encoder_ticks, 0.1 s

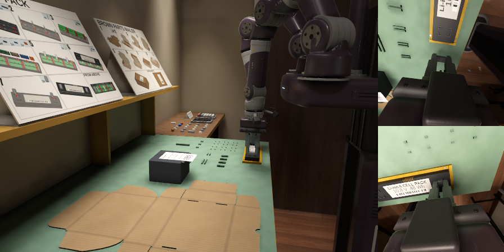R joints 27 32 65 99 1 -17 -27, 235 -280 41, 1 -1 -100, -1 -100 1, 13. L joints -53 29 64 82 0 6 -40, 239 -46 63, 0 1 -100, -100 5 0, 23. Torso joints 810. Base. Camera 226 1053 384, 23 -95 -21, -97 -23 1
2355,2413,2791,3174,2058,1855,1736,13,1450,2375,2771,2979,2044,2118,1594,23,810,0,0,2048

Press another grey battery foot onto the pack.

2353,2403,2790,3184,2046,1858,1747,0,1451,2372,2772,2981,2044,2118,1593,13,810,0,0,2048
